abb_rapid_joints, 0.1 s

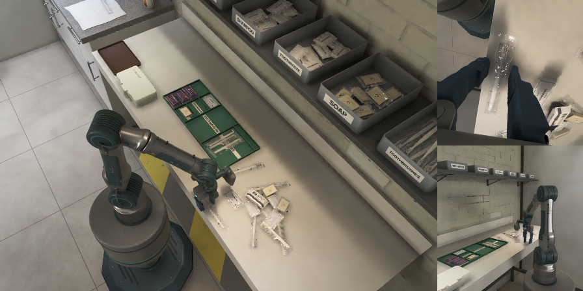R joints 41 -3 129 3 52 46, 307 -225 16, 6 1 -100, 100 1 6, 39. Torso joints 18. Base. Camera -61 -843 1422, 32 49 -81, 84 -55 0
MoveAbsJ [40.9,-3.0,128.8,3.4,51.9,46.3], vmax, fine, tool0;
g_MoveTo 39.0;
Set_torso [18.0];
Set_base [0.0,0.0,0.0];

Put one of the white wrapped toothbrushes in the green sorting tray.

MoveAbsJ [44.1,-0.8,126.3,3.5,51.9,43.1], vmax, fine, tool0;
Set_base [0.1,0.0,0.0];
